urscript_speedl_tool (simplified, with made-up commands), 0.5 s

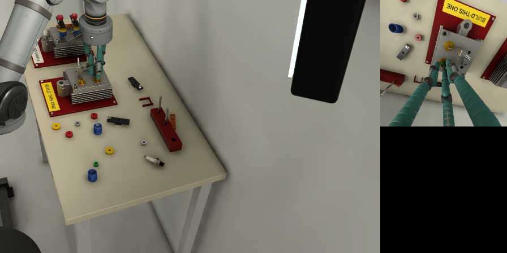R -190 853 1075, 0 100 0, -100 0 9, 21. Base. Camera 1808, 10 70 71, 99 -15 0

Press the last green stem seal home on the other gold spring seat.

speedl(in_tool([0.145, -0.037, -0.084, 0.00, -0.01, 0.00]), a=5)
rq_move(197)
set_base([0.000, 0.000, 0.000])
